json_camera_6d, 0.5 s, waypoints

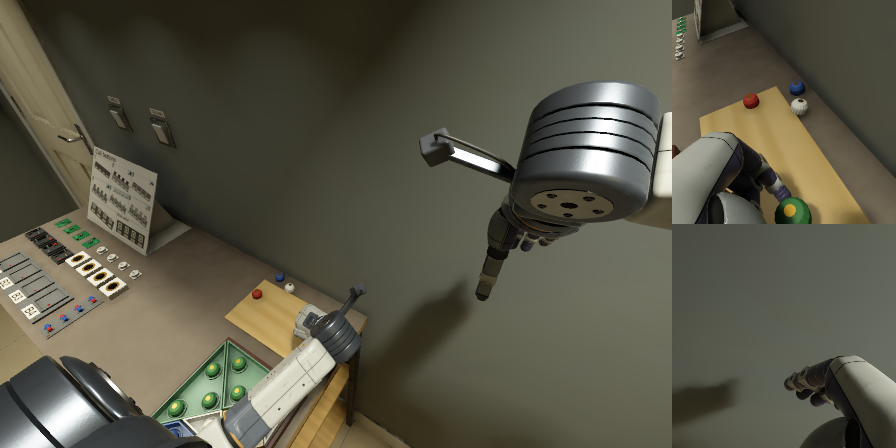R 212 50 392, 0 78 62, 59 -50 64, 96, tips 15 -12 123, 21 106 124, 4 106 125, -13 107 122, -28 104 102. L -31 260 753, 23 53 82, 81 37 -46, 14, tips 15 -27 124, 15 -67 125, 7 -45 63, -10 -41 56, -22 -41 51. Base. Camera 750, 0 -78 -62
{"right": {"position": [0.212, 0.050, 0.392], "rotation": [-0.809, -0.366, 0.459, 0.587, -0.501, 0.636], "gripper": 0.096, "thumb": [0.015, -0.012, 0.123], "index": [0.021, 0.106, 0.124], "middle": [0.004, 0.106, 0.125], "ring": [-0.013, 0.107, 0.122], "little": [-0.028, 0.104, 0.102]}, "left": {"position": [-0.031, 0.260, 0.753], "rotation": [0.544, -0.765, 0.345, 0.808, 0.366, -0.463], "gripper": 0.014, "thumb": [0.015, -0.027, 0.124], "index": [0.015, -0.067, 0.125], "middle": [0.007, -0.045, 0.063], "ring": [-0.010, -0.041, 0.056], "little": [-0.022, -0.041, 0.051]}, "base": [0.000, 0.000, 0.000]}

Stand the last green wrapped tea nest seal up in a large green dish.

{"right": {"position": [0.212, 0.050, 0.392], "rotation": [-0.809, -0.365, 0.460, 0.587, -0.501, 0.635], "gripper": 0.096, "thumb": [0.015, -0.012, 0.123], "index": [0.021, 0.106, 0.124], "middle": [0.004, 0.106, 0.125], "ring": [-0.013, 0.107, 0.122], "little": [-0.028, 0.104, 0.102]}, "left": {"position": [-0.110, 0.314, 0.692], "rotation": [0.332, -0.833, 0.442, 0.933, 0.220, -0.285], "gripper": 0.000, "thumb": [0.018, -0.051, 0.117], "index": [0.019, -0.044, 0.117], "middle": [0.007, -0.045, 0.063], "ring": [-0.010, -0.043, 0.057], "little": [-0.021, -0.041, 0.051]}, "base": [0.000, 0.000, 0.000]}
